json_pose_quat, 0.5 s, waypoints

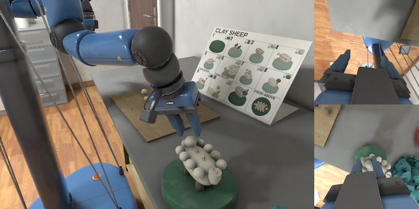R 295 -517 143, 38 1 -93, 65 -72 26, 33. L 177 216 201, -7 0 -100, 0 -100 0, 94. Base. Camera 59 -916 454, 32 82 -47, 92 -38 -4
{"right": {"position": [0.295, -0.517, 0.143], "rotation": [0.068, 0.908, 0.371, 0.181], "gripper": 0.033}, "left": {"position": [0.177, 0.216, 0.201], "rotation": [0.002, -0.999, -0.001, 0.036], "gripper": 0.094}, "base": [0.000, 0.000, 0.000]}

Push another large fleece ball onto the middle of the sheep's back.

{"right": {"position": [0.309, -0.483, 0.151], "rotation": [0.052, 0.910, 0.370, 0.179]}}
